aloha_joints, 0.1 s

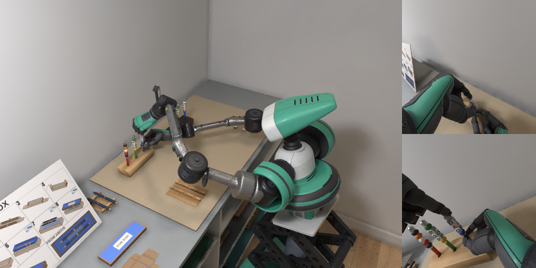R joints 108 -7 -93 50 45 -22 126, 722 265 77, 17 91 -36, 98 -18 1, 0, tips 15 37 124, 16 56 125, 7 45 63, -10 43 56, -22 42 51. L joints 131 39 -93 73 65 -89 100, 720 273 172, 36 -20 -91, -47 -88 1, 9, tips 15 -29 125, 16 -63 126, 7 -44 67, -10 -41 60, -22 -40 54. Torso joints 123. Base. Camera -314 1120 1092, 51 -63 -58, -78 -63 1
[2.285, 0.686, -1.618, 1.273, 1.137, -1.546, 1.743, 0.10, 0.015, -0.029, 0.125, 0.016, -0.063, 0.126, 0.007, -0.044, 0.067, -0.010, -0.041, 0.060, -0.022, -0.040, 0.054, 1.882, -0.116, -1.631, 0.876, 0.790, -0.375, 2.207, 0.00, 0.015, 0.037, 0.124, 0.016, 0.056, 0.125, 0.007, 0.045, 0.063, -0.010, 0.043, 0.056, -0.022, 0.042, 0.051, 0.123, 0.000, 0.000, 0.000]

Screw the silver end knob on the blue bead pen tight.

[2.280, 0.502, -1.649, 1.091, 1.071, -1.777, 2.030, 0.11, 0.015, -0.029, 0.125, 0.015, -0.064, 0.125, 0.007, -0.045, 0.070, -0.010, -0.039, 0.062, -0.022, -0.040, 0.057, 1.882, -0.117, -1.631, 0.876, 0.789, -0.377, 2.208, 0.00, 0.018, 0.053, 0.118, 0.019, 0.039, 0.118, 0.007, 0.045, 0.063, -0.010, 0.043, 0.056, -0.021, 0.042, 0.051, 0.123, 0.000, 0.000, 0.000]
